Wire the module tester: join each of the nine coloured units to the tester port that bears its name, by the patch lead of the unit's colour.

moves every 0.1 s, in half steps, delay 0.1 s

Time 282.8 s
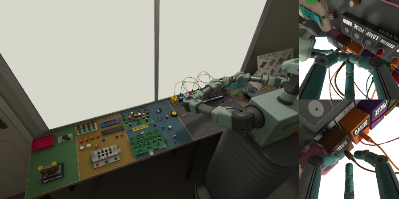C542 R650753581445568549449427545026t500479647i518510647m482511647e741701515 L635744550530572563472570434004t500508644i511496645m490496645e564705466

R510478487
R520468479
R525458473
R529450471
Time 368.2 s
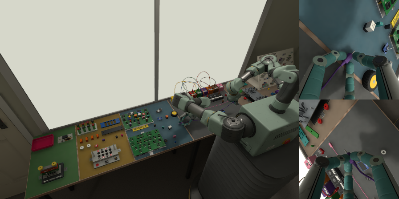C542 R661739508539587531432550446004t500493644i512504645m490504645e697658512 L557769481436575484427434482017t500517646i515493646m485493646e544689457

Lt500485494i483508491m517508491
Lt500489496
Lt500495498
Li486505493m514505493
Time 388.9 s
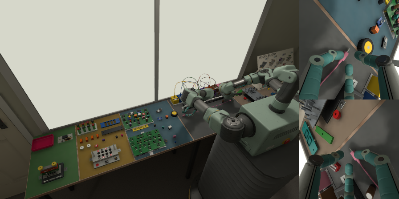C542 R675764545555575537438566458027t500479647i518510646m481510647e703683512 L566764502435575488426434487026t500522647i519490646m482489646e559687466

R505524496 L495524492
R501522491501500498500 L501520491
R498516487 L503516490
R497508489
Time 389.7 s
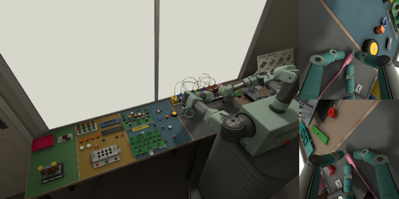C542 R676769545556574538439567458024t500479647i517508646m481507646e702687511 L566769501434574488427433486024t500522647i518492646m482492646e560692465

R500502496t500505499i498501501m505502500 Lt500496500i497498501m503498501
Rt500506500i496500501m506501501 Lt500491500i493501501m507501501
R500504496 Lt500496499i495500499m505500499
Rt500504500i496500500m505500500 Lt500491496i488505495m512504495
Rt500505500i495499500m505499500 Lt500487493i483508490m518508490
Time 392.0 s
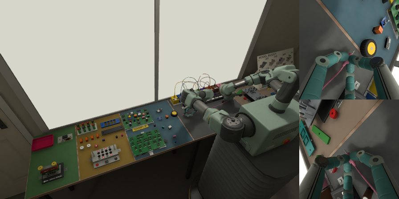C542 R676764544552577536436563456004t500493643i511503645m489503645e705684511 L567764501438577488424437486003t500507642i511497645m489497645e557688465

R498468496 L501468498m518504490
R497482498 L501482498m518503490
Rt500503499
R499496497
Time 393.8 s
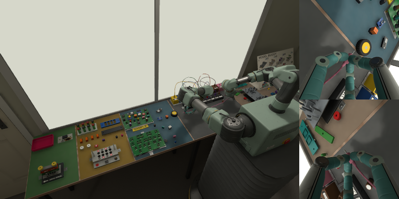C542 R675758544549581533433559454004t500493643i511504645m489503645e709679511 L567758501442581489421441485003t500506643i511496645m489496645e553683464

R499422506504514521500t500501500 L509426505514490485500t500499500
R497406510503520530500 L517408510520484479500m518503490
R497404517504524535500t500501500 L529406518523482474500
R497420524504526540500 L544418527525480471500m519503490
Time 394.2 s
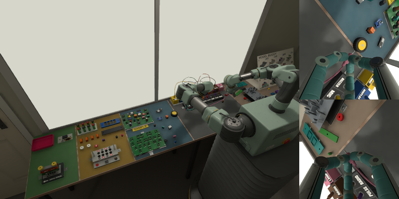C542 R675748545543585532425553460004t500493643i511504645m489503645e714672511 L569749502448585492417448478004t500507643i511496645m489496645e549676462

R496442533504528540500 L557440537527478467500
R497462540504528540500e527496493 L567458543527478467500e505502503
R496472542504528540500i480497488e534504490 L571470545527478467500
R496474542506528541500 L574474545527478467500
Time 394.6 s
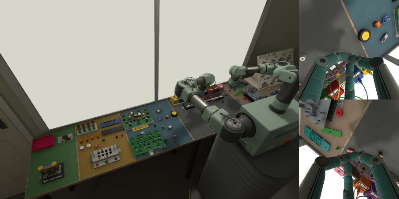C542 R674738550527592528410535473004t500493643i511504645m489504645e722668509 L577738508464593500414467462004t500507643i511496645m489496645e547669461

R497474540506528541500 L574476545527478467500i480502489
R498476538506528541500t500500501 L574476545529478468500
R496478537506528541500 L574476545529478468500
R495476539506528541500 L574476545529478468500
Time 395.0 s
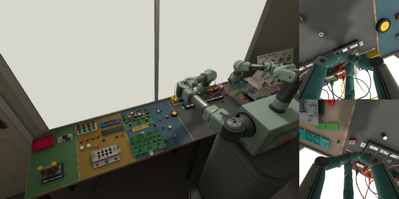C542 R673735557510596527402514489004t500493644i511504645m489504645e728668507 L590735516481598510415489448004t500507643i511496645m489496645e549671463

R495476539506528541500 L574476545528478465500t501500500
R495476539506528541500i479497489m520497489 L574476545528478465500
R495478539506528541500 L574476545528478465500
R495476539506528541500 L575478543529478468500e523534509
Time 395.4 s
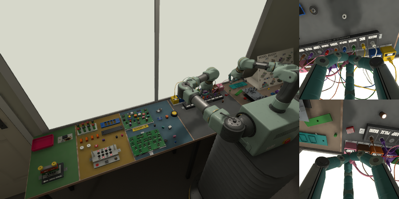C542 R672731564493595530401491505004t500493644i511504645m489504645e733670505 L603731525497597524423513438004t500507643i511496645m489496645e551674464

R495478539506526541500t500499500i479497488 L576478544529478468500e527542509
R498476538506526541500 L576478544529478468500e530540511
R495476539506528541500 L574478545529478468500e532540510
R495480539506528541500 L569488544529478468500
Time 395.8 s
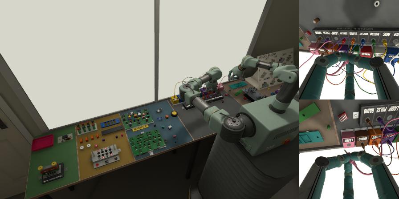C542 R671728571476591535407468519005t500493644i511504645m490504645e737673503 L616728533510591539436536432004t500507643i511496645m489496645e555679465

R493484538506528541500 L565506544529478468500t500501500
R491502539506528541500i479498488 L551536543527478467500
R485530536504528540500 L537570539525480471500
R481562535505526538500 L519594535523484474500t500500501
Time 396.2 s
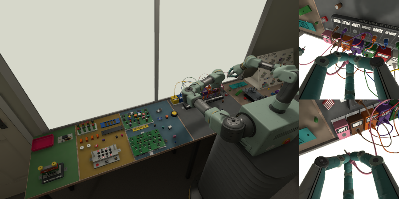C542 R669726578462582543421447532005t500493644i511504645m490504645e740676501 L627728541520581555453557433004t500507643i511496645m489496645e560687466

R476586532504524535500 L510604530520486479500
R475594527504518528500 L506598525515490483500
R476586520503512518500 L506586520
R482572515503506511500e465542507 L506570518505496496500
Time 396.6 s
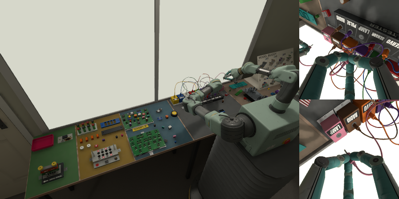C542 R666738584453573550439433541005t500492644i511504645m489504645e738686500 L630744547525572565467569436004t500507643i511496645m489496645e563704462

R485556510502504504500e463534510 L503554514503498499500
R490540505e473520507 L504536509t500501500m520502489
L501520503
Ri479497488m520497488 Lt500493496i483507491m516507491
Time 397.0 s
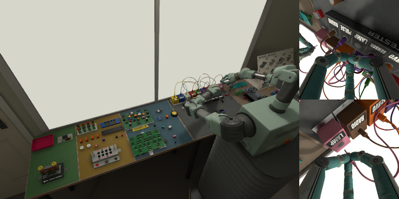C542 R663749587451570552443429542005t500492644i511504645m489504645e734692501 L631754550525570567469571437004t500507643i511496645m489496645e567710460

R498498496
hold
Lm517507491
hold
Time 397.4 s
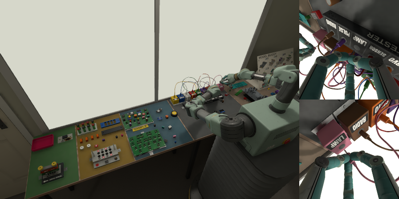C542 R663750588452570552443429542005t500492644i511504645m489504645e733692501 L631756551525570567469571437003t500505642i511497645m489497645e568711460

L499496497
R499496495
R497496493 L499494497
hold
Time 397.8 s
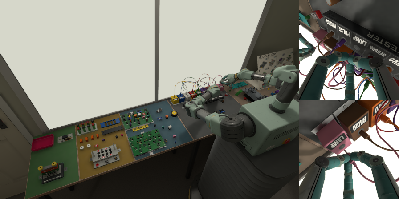C542 R663750587452570552443429542005t500492644i511504645m489504645e733692501 L631756551525570567469571437003t500505642i511497645m489497645e568711460

hold
hold
R500500493 L501500494
R502502489 L501504491499500502500
R503506488501498503500 L503506488498500503500
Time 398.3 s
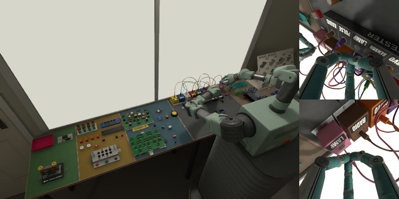C542 R663750587452570552443429542005t500492644i511504645m489504645e733692501 L631755551525570567469571437003t500505642i511497645m489497645e568711460

R503506488 L500508488497500505500
R501504494 L500506493
R498502499 L498504499
R496502502 L498502503
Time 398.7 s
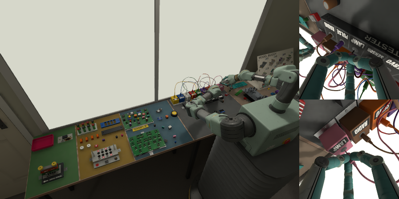C542 R663752586450570552443429541005t500492644i511504645m489504645e735693500 L632757549523572566468570436003t500505642i511497645m489497645e569711460

R496502502 L498502503
R497504501 L499504502
R497506498 L498506499
R498508496 L499510497
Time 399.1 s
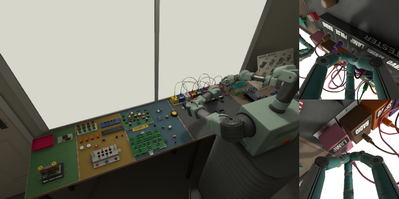C542 R663753587450570552443429541005t500492644i511504645m489504645e734694501 L631758550523572566468569436003t500505642i511497645m489497645e569711460

R499508495 L499510497
R499506495
Lm517507490
hold
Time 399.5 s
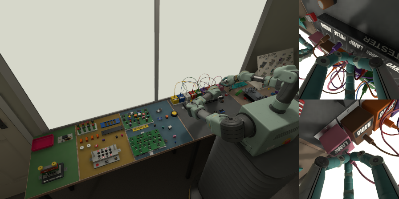C542 R663754587450569552444428541005t500492644i511504645m490504645e733695501 L632759551523572566467570436002t500505642i511497645m489497645e570712460

hold
R498508496t500505497i471492479m528492480 L499508497t500491495i478509486m522510486
R498512496t500508496i469490477m531490478 L498512496t500490495i477510485m523510485
R498514496i469490476m531490477 L498514496
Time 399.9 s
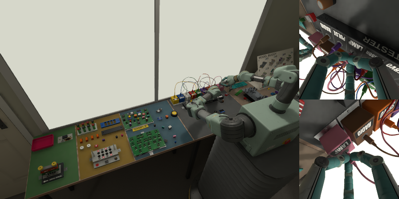C542 R663754587450569552444428541004t500493644i511504645m490504644e733695501 L632759551523572566467569436002t500505642i511497645m489497645e570712460

Ri469491477m530491478 L499512497
R498506496t500506497i470491478m530491479 L499506497
R498502496t500504497i476493484m523493485 L498502499t500492495i478509486m521510486
R499500497t500501499i491497496m509497496 L498500499t500497498i484506490m516507491
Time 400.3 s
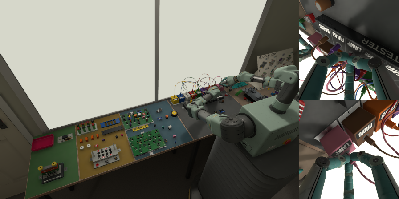C542 R663755587450569552444428541003t500494643i511504644m490504644e732696501 L632760550523571566467570436001t500504642i511497646m490496645e570713460

Rt500499500i501500500m499500500 Lt500507502i495499497m504501497
Rt500498500i502501500m499501500 Lt500513504i503495501m496496501
Rt500497501i502501500m498501500 Lt500514504i504494501m495495501
Lt500510503i504494501m495495501
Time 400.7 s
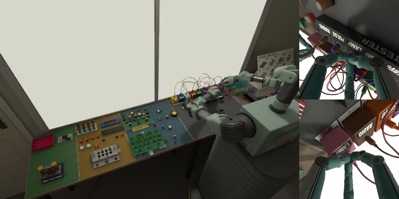C542 R663755587450569552444428541007t500493643i513505645m488505645e733696501 L632760550523572566467569436007t500509644i512496646m488495645e570713460

Rt500498500 Lt500504501i503496501m496496501
Li501499500
R499492495 L498494496t500502501m498498501
R498478496 L499482497
